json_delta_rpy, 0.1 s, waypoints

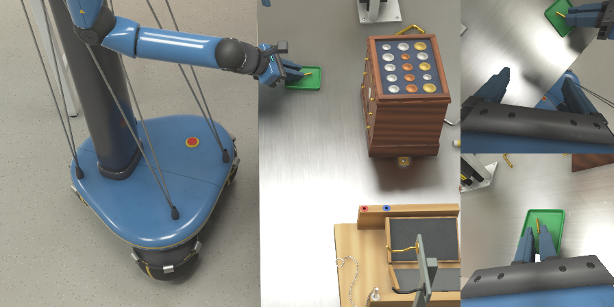R 503 -25 28, 57 55 -61, 55 -81 -21, 13. L 413 146 123, 29 -29 -91, -63 -78 5, 94. Camera 875 -1304 1330, -26 58 -77, 94 35 -6

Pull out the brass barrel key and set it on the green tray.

{"right": {"position": {"x": -1.9, "y": -0.7, "z": 2.0}, "rotation": {"roll": -0.4, "pitch": -0.2, "yaw": -0.4}, "grip": 0.15}, "left": {"position": {"x": -0.2, "y": 0.0, "z": 0.3}}}
